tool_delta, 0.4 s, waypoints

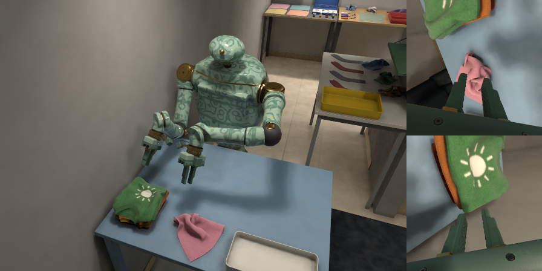R -277 912 1014, -37 76 -54, -27 -64 -72, 24. L -83 912 898, -25 84 -48, 71 49 50, 24. Base. Camera 1072, -1 60 80, 100 2 0

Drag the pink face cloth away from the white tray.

L409518521485503553500 B500500500
